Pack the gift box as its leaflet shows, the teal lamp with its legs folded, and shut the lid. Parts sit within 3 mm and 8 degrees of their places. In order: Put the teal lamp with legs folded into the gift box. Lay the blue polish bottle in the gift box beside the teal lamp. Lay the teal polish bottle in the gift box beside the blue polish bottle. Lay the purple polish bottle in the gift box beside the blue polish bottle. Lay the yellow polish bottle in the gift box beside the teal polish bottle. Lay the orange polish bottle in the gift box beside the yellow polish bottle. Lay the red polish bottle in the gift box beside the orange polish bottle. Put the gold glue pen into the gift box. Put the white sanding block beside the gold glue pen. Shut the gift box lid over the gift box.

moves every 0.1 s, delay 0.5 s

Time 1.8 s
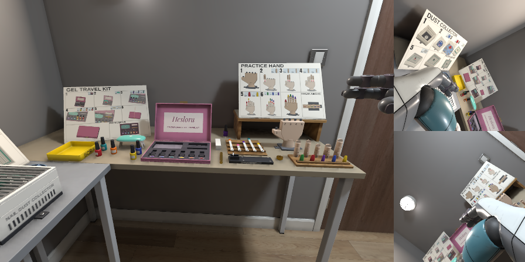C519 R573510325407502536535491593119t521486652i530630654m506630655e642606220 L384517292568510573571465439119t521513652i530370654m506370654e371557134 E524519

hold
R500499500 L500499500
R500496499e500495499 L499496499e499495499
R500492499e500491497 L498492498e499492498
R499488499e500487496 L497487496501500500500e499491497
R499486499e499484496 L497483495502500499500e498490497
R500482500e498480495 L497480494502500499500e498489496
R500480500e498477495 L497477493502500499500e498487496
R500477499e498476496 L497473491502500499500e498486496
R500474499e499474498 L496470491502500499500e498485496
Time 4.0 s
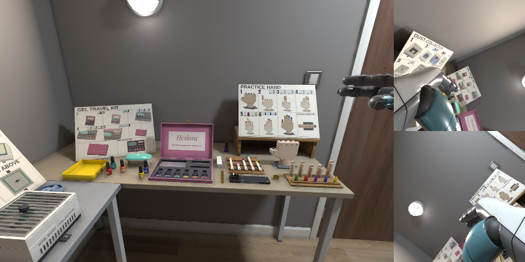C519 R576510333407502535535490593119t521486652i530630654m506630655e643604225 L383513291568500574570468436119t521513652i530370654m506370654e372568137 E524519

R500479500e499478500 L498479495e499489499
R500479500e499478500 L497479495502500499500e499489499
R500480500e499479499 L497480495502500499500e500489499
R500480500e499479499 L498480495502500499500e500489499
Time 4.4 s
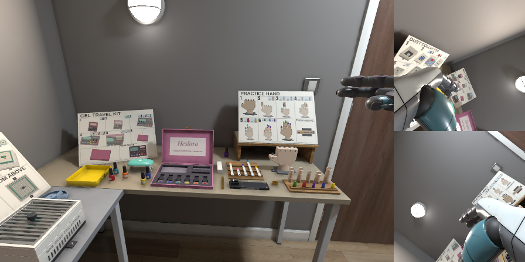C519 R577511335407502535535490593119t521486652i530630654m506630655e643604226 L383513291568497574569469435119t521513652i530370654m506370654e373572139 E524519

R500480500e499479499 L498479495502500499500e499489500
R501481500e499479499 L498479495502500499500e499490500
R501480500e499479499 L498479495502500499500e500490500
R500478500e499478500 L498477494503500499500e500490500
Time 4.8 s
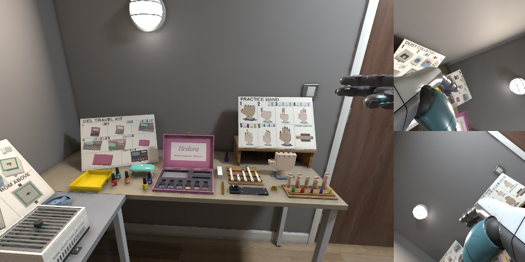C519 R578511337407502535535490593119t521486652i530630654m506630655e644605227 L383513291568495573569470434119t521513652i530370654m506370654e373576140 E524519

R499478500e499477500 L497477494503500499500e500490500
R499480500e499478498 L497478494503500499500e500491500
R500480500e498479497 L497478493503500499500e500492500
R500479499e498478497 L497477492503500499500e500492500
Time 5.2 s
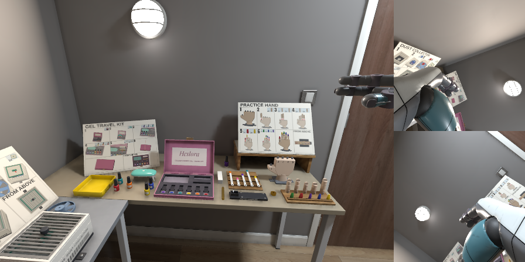C519 R579511339407502535535490593119t521486652i530630654m506630655e644604229 L383512291568491573569471433119t521513652i530370654m506370654e374580142 E524519

R500478499e498477498 L496475491503500499500e500491500
R500478500e498477497 L496474490504500498500e500492501
R500478500e498476497 L495474490504500498500e500493501
R500477499500500499500e498475497 L495473489504500498500e500494501
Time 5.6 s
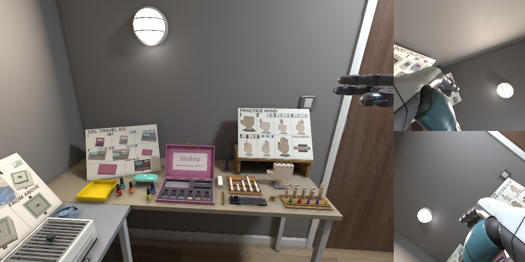C519 R579511341407502535535490593119t521486652i530630654m506630655e645605231 L383512290567488573568473432119t521513652i530370654m506370654e375585144 E524519

R500479499e497476495 L495474488504500498500e500495501
R500478499e496475495 L494472486505500498500e501496501
R500478500e496475494 L493471484506501498500e501497501
R500478500e495475494 L492472483506501497500e501499502
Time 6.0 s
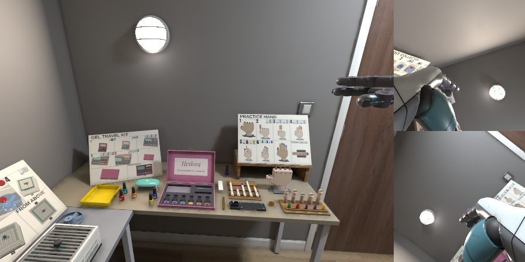C519 R581512344407502535535490593119t521486652i530630654m506630655e645606233 L382511289567483572568475431119t521513652i530370654m506370654e376592147 E524519

R499479500e495475493 L491472481506500497500e502501502
R499481500e494476492 L491473479507500497500e502502502
R500484501e493478491 L491476480507500497500e502503502
R501488501e491481489 L492481483506500498500e502504502
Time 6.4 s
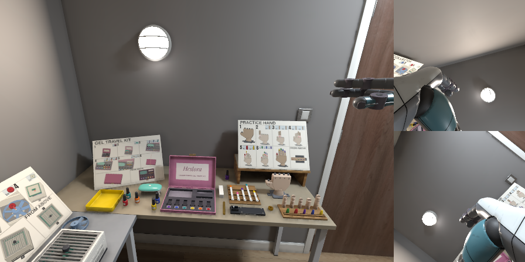C519 R582513348407503535535490593119t521486652i530630654m506630655e646606235 L382510288566476571567477429119t521513652i530370654m506370654e378600152 E524519

R501493502e493486492 L494486486504500498500e501504502
R500497502499500500500e496492495 L496491490503500498500
R501503503e498498498 L498495494
R501499501
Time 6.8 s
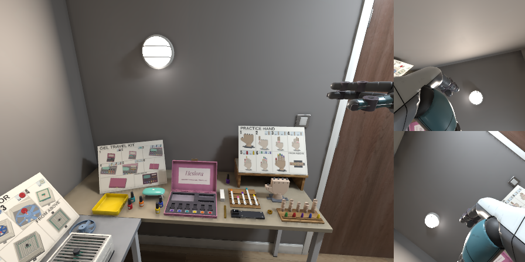C519 R586516356406503535535490593119t521486652i530630654m506630655e646606240 L381509287566466567566482427119t521513652i530370654m506370654e382614160 E524519

R501500501500501500500
hold
R499496498500500500500 L499499499
hold
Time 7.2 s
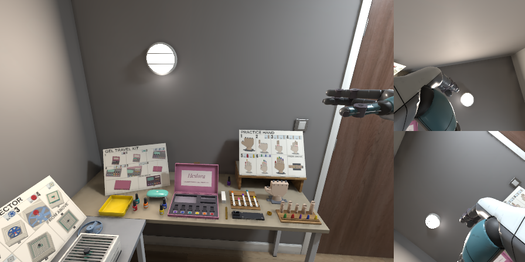C519 R589521363406503535535491593119t521486652i530630654m506630655e646609243 L382511288565460565565485426119t521513652i530370654m506370654e386622167 E524519

E498507
E491530
E481562
E471593
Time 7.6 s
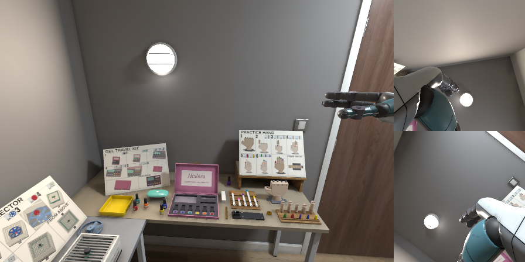C519 R589522364407503536536491593119t521486652i530630654m506630655e646609243 L381510287565460565565485426119t521513652i530370654m506370654e385622167 E524519

E466609
E467606
E475582
hold
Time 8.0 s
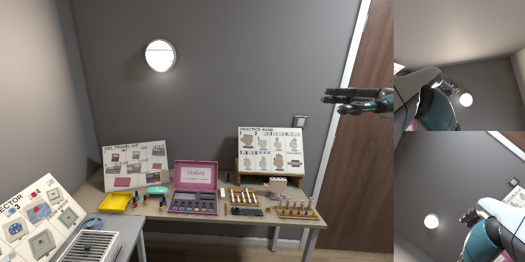C523 R586520365406503534534491594119t521486652i530630654m506630655e646608246 L380509285563460566567485427119t521513652i530370654m506370654e386620165 E523523

hold
hold
hold
hold
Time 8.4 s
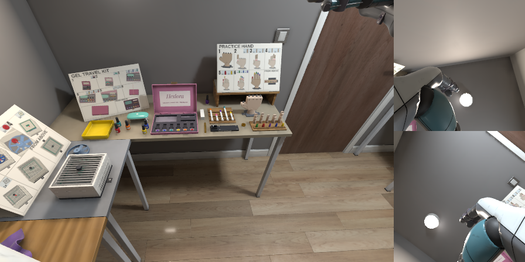C545 R569511377403503522522491597119t521486652i530630654m506630655e642598266 L374499273555460573575485436119t521513652i530370654m506370654e394611155 E516545

hold
hold
B501500500
B506500502
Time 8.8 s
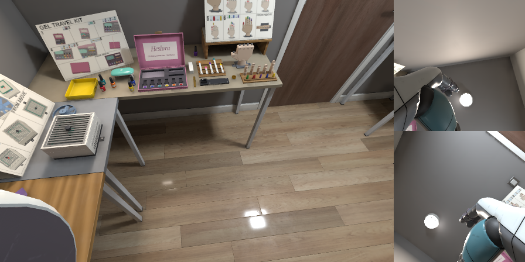C555 R561507382402503518517491598119t521486652i530630654m506630655e640595275 L372496269551460576578485439119t521513652i530370654m506370654e398608152 E513554

B514501506
B523502509
B531503512
B539503515
B546504518
B552505520
B557505522
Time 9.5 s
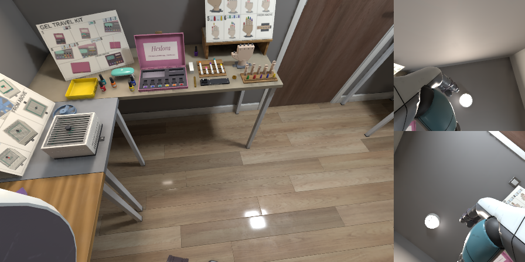C555 R561507382402503518517491598119t521486652i530630654m506630655e640595276 L372496269551459576578485439119t521514652i530370654m506370654e398608153 E513554

B561505524
B565506525
B568507527
B570507527
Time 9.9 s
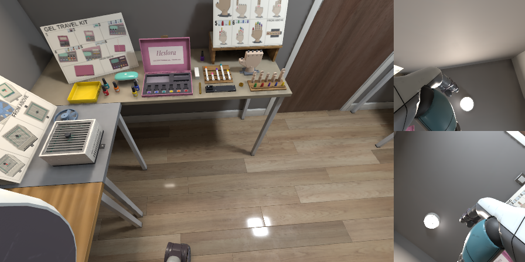C555 R561507382402503518517491598119t521486652i530630654m506630655e640595275 L372496269551460576578485439119t521514652i530370654m506370654e398608152 E513554

B571507528
B571507527
B569506527
B566506526
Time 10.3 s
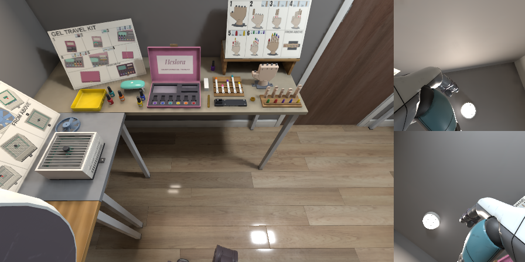C555 R561507382402503518517491598119t521486652i530630654m506630655e640595275 L372496269551460576578485439119t521514652i530370654m506370654e398608152 E513554

B563506525
B560506523
B555505521
B548504519
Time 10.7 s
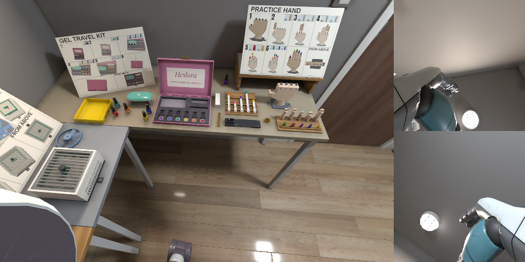C555 R561507382402503518517491598119t521486652i530630654m506630655e640595275 L372496269551460576578485439119t521514652i530370654m506370654e398608151 E513554

B541503517
B534503514
B527502510
B519501507
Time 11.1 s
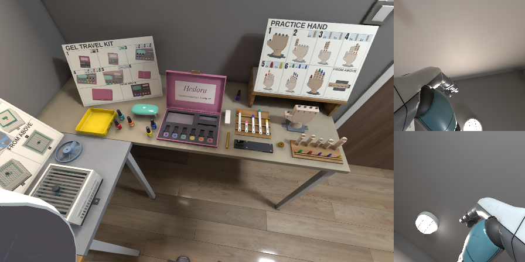C555 R561507382402503518517491598119t521486652i530630654m506630655e640595275 L372496269551460576578485439119t521514652i530370654m506370654e398608151 E513554

B510501504
hold
hold
hold
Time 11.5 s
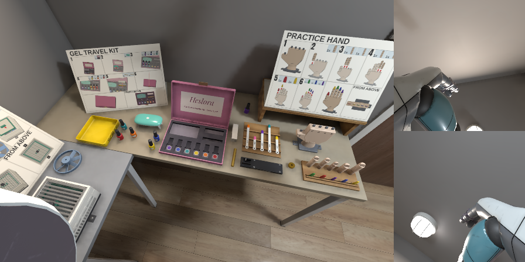C555 R561507382402503518517491598119t521486652i530630654m506630655e640595276 L372496269551460576578485439119t521514652i530370654m506370654e398608152 E513554

hold
hold
hold
hold
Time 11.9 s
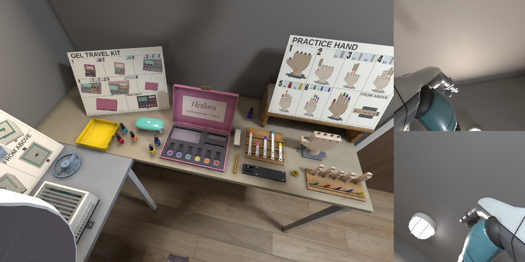C555 R561507382402503518517491598119t521486652i530630654m506630655e640595274 L372496269551460576578485439119t521514652i530370654m506370654e398608151 E513554

hold
hold
hold
R505513494501500497500 L496509514500500502500t500497501i500503501m500503500
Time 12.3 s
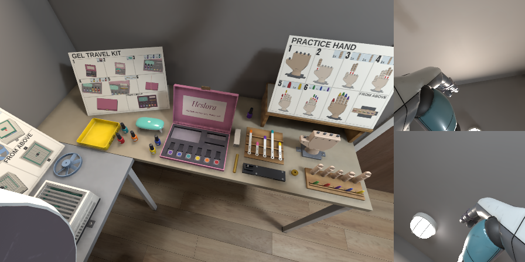C555 R561507382402503518517491598119t521486652i530630654m506630655e640595275 L372496269551460576578485439119t521514652i530370654m506370654e398608152 E513554

R510527486502499494500 L492519530500500504500t500494501i500506501m500507500
R514540479503499491500 L490527543500501506500t500491501i500509501m500510500
R516546473504499488500 L489533550500501508500t500490500i500510500m500511500
R518550470505498485500 L495535554500501510500t500489500i500510500m500511500
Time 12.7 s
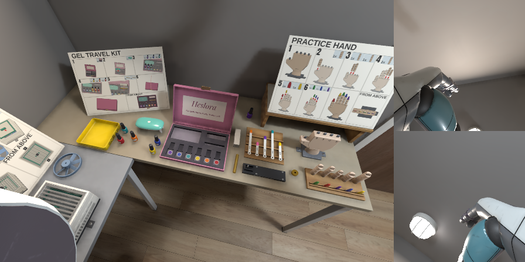C555 R561507382402503518517491598119t521486652i530630654m506630655e640595275 L372496269551460576578485439119t521514652i530370654m506370654e398608152 E513554

R518550470507497481500 L504536554499501511500t500498500i500501500m500501500
R518549470508496478500 L513536553498502513500t500488501i500507501m500505500
R518549469508496475500 L520535552498502514500t500497500i500502500m500502500
R518549469508497474500 L525535550498502515500t500496500m500505500
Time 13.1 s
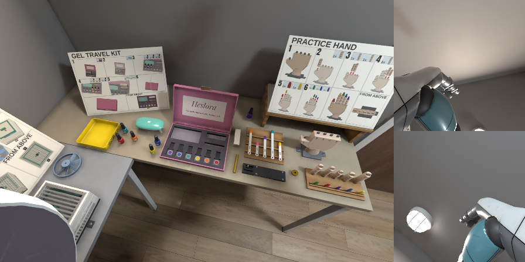C555 R566520375402512518516486598119t521486652i530630654m506630655e645601260 L368505282555463575578491438107t522506653i530379655m506378654e392613161 E513554

R518550469508497474500 L529536547498502516500i500501499e488502517
R516550469508496474500 L532537544498502517500t500493500i500503500m500503500
R515550470508496475500 L534537542498502518500t500501500i500499500m500501500
R515552471508497476500 L536537540498501519500i500500499
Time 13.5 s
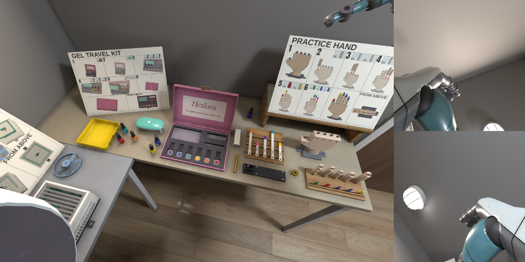C555 R574543362409538518507472596119t521486652i530630654m506630655e652603240 L371521305563474573576504435090t522496654i530386655m506385654e386620175 E513554

R515553472507497477500 L538538537498501521500i500500499
R514552472506497477500e499498455 L538539533498502522500i500501500
R513551472506497478500e494503457 L537539530498502523500
R513552472506497481500e486513456 L538541529498502525500
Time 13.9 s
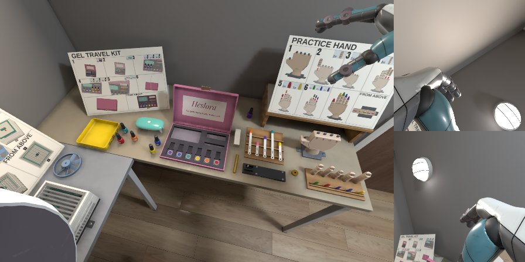C555 R582566349428566522490459591119t521486652i530630654m506630655e657601219 L384537325570491571571521433083t522492654i530389655m506389654e381621183 E513554

R514553472505498483500e482515454 L539543528498502527500
R514550473504499486500 L538543526497503528500
R514545475503499489500 L537543523497503528500
R511537479502499492500 L537542522496504528500
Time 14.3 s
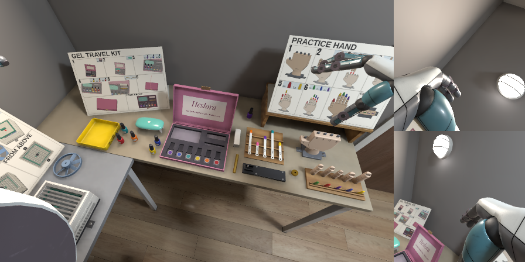C555 R590589337453584529472455585119t521486652i530630654m506630655e656601199 L400555341571515569560540430086t522495654i530389654m506389654e376621191 E513554

R508527485501499494500 L537541522495504528500
R505514492500499496500 L533543526492505526500
R502506498 L529546531489505524500
L528546534486506520500
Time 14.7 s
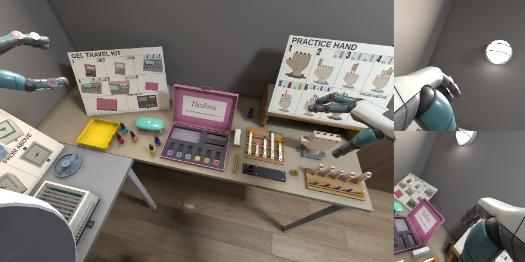C555 R597611326473589535460456580119t521486652i530630654m506630655e648606179 L416574353561544566537557427086t522495654i530389655m506389654e370620200 E513554

L529545534484506516500
L527536529485506513500
L525526522487505510500e485472560
L523521518488504508500e490473555
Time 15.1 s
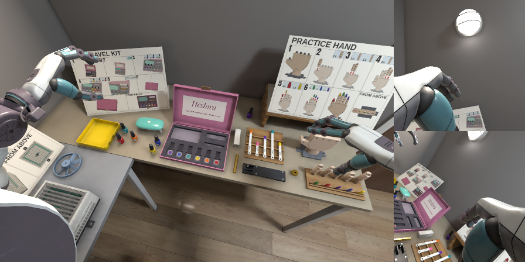C555 R600621320479590537455457579119t521486652i530630654m506630655e645607173 L430594363543570557508559420086t522495654i530389655m506389654e362618220 E513554

L521521518488503508500e501486551
L516525518486501509500e519509547
L513528517485499511500e535527543
L509531515485498512500e539529538
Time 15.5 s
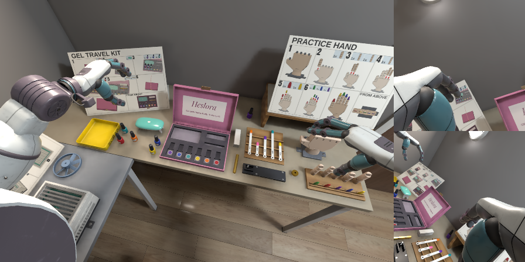C555 R600621320479591536455458579119t521486652i530630654m506630655e646607173 L441613375528589537489541409086t522495654i530389655m506389654e355608247 E513554

L500535511487496512500e528518528
L493540506490496510500e516509515
L494539502495497506500
L497536501499499502500
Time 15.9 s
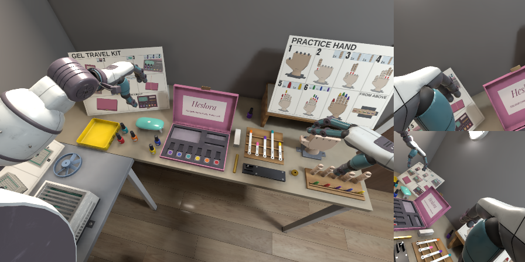C555 R600621321479591536455458579119t521486652i530630654m506630655e646607173 L448622382518596520482524404086t522495654i530389655m506389654e357606264 E513554

L499538499
L500535500
L501532500
L500525500
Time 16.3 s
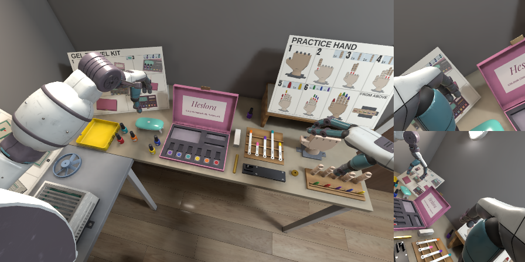C555 R600621320479591536455458579119t521486652i530630654m506630655e645607173 L447638385502600501485501401086t522495654i530389655m506389654e369615275 E513554

L500513499
hold
hold
hold
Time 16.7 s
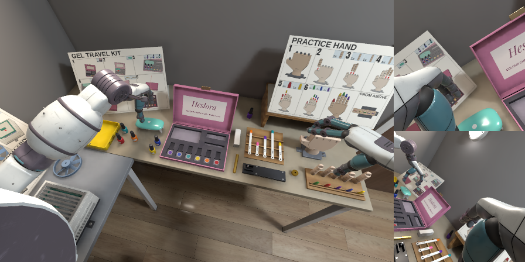C555 R600621320479591537455458579119t521486652i530630654m506630655e646607173 L447654386500600500486500401086t522495654i530389655m506389654e372619272 E513554

L502511497
L504521493
R500500500 L503525493
L502520496t500499500i500501500m500502500
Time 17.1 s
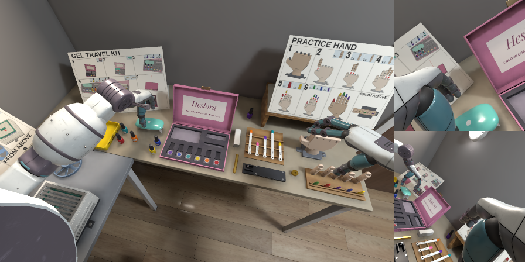C555 R600621320479591537455458579119t521486652i530630654m506630655e646607173 L447661386500600500486500401086t522495654i530389655m506389654e373621270 E513554

L501513499t500496500i500505500m500505500
L500506500t500493500i500508500m500509500
Lt500490500i500510500m500510500
L500502500t500490500i500511500m500511500
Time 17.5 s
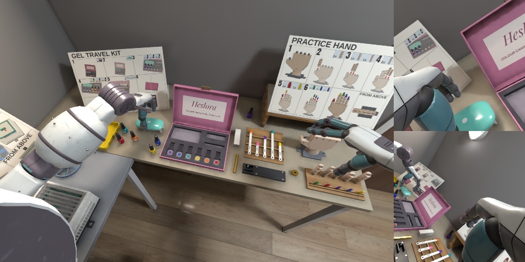C555 R600621320479591536455458579119t521486652i530630654m506630655e646607173 L448666384500600500486500401086t522495654i530389655m506389654e374624267 E513554

Lt500490500i500505500m500505500
L500502500t500492500i500505500m500505500
Lt500499500i500502500m500501500
L500502500t500494499i500506499m500504499
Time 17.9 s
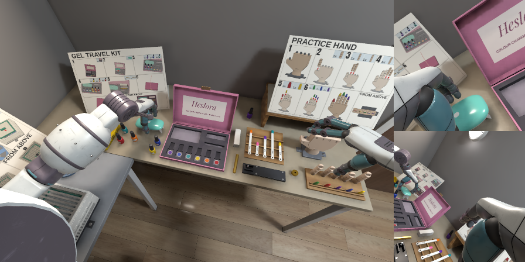C555 R600621320479591537455458579119t521486652i530630654m506630655e646607173 L448671383500600500486500401078t522492654i530393655m506394655e375625266 E513554

Lt500487499i500510499m500505499
Lt500485499i500510499m500506499
Lt501483498i500512499m500508499
Lt501483498
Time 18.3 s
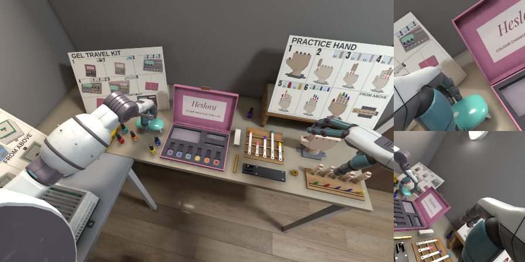C555 R600621321479591537455458579119t521486652i530630654m506630655e646607173 L448672384500600500486500401062t522485654i530402655m506402655e375625266 E513554

L499501500500500501500
L499497499501500508500
L498492500502500516500
L498489501503500522500
L498490500504500524500
L499493500504500523500
L501496500503500520500
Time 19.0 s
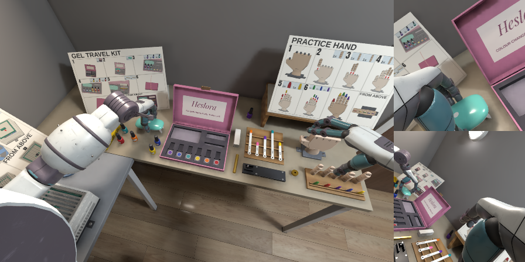C555 R600621320479591536455458579119t521486652i530630654m506630655e646607173 L448671383495600501486500401060t522484653i530404655m506404655e375625267 E513554

L507501499501500513500
L513505498
L516507498
L515508497500500499500
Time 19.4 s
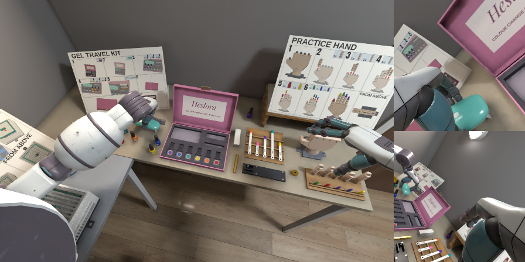C555 R600621320479591536455458579119t521486652i530630654m506630655e646607173 L445667384464593506486500401060t522484653i530404655m506404655e379626274 E513554

L511510498500500496500
L507512498499500492500e498501495
L502512499498500490500e494499492
L498510500498500489500e492498490
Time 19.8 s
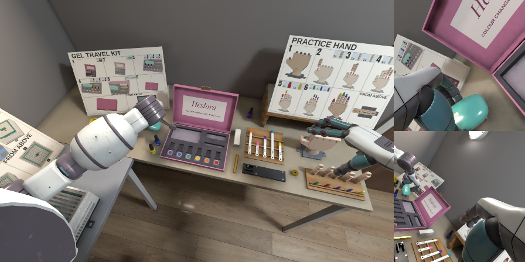C555 R600621320479591537455458579119t521486652i530630654m506630655e646607173 L449668383454589506486500401060t522484653i530404655m506404655e384628277 E513554

L496500501498500485500
L495490501497500481500
L494484501497500477500
L494486500497500475500
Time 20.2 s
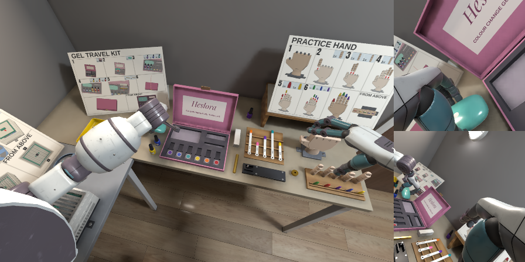C555 R600621320479591537455458579119t521486652i530630654m506630655e645607173 L453673382461592505486500401060t522484653i530404655m506404655e386630276 E513554

L495489500496500474500
L495491501496500474500
L495492502496500474500
L494493501496500475500
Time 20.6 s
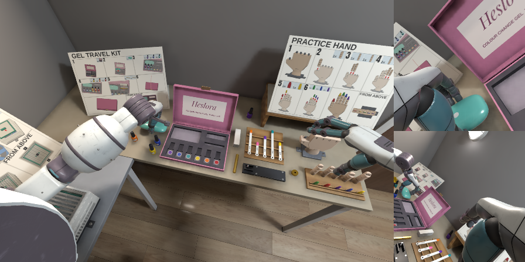C555 R600621321479591537455458579119t521486652i530630654m506630655e645607173 L453672383483599502486499401060t522484653i530404655m506404655e381628272 E513554

L493496501497499479500
L490500502498499485500
L487504502499500492500
L485506503500500498500
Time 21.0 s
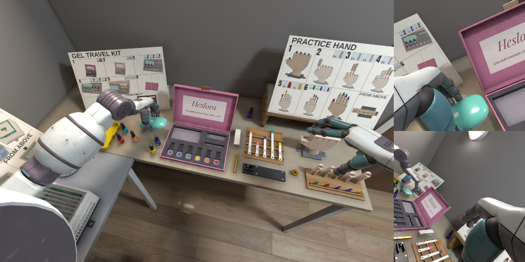C555 R600621321479591537455458579119t521486652i530630654m506630655e646607173 L452668383521598496485499401060t522484653i530404655m506404655e374624265 E513554

L487509502501500502500
L490510502501500505500
L494512501501500509500
L498513500502500512500
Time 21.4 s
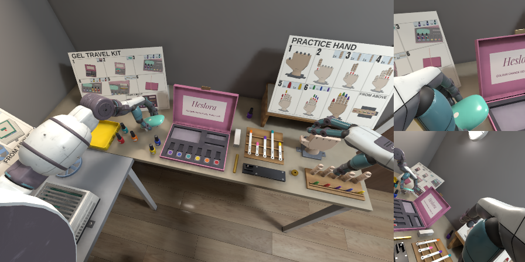C555 R600621321479591537455458579119t521486652i530630654m506630655e646607173 L449666383546588493486500401060t522484653i530404655m506404655e369622259 E513554

L502514499502500515500
L505514499503500517500
L508512499503500517500
L509510499502500516500
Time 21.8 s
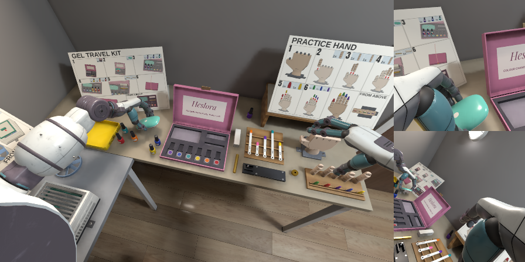C555 R600621321479591537455458579119t521486652i530630654m506630655e646607173 L444670384542591494486500401060t522484653i530404655m506404655e368621258 E513554

L509509499502500515500
L508508499502500513500
L505505499502500508500
hold
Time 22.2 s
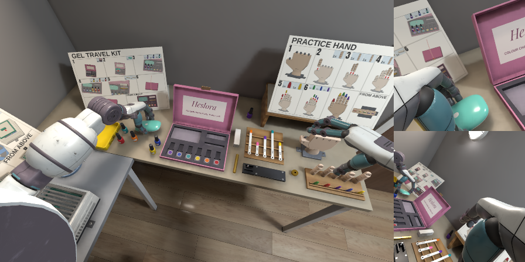C555 R600621321479591536455458579119t521486652i530630654m506630655e646607173 L445677384518598497486500401060t522484653i530404655m506404655e372624261 E513554

hold
hold
L502488499
L506473498
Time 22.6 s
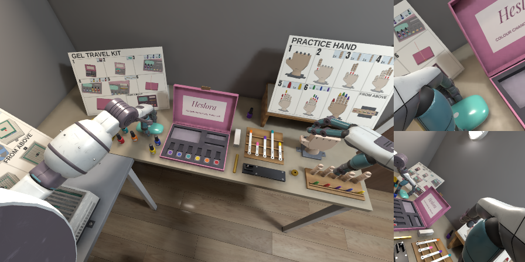C555 R600621321479591537455458579119t521486652i530630654m506630655e646607173 L447680384501600500486500401060t522484653i530404655m506404655e376627263 E513554

L513455498
L522449495499501500500
L535456491499502500500e510499522
L548470489499503500500
